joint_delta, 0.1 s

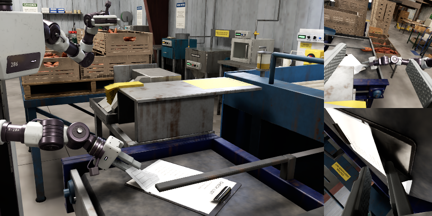R joints 31 30 -43 83 -16 -29 -20, 691 -146 46, 79 32 -53, -59 15 -80, 24. L joints -13 60 75 133 -60 45 -82, 338 300 505, 54 -84 -7, -84 -53 -3, 104. Torso joints 892. Camera 1074 -998 520, -32 91 -27, 94 34 1

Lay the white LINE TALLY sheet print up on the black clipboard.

R461530505576511471510500 L500500501501500500501500
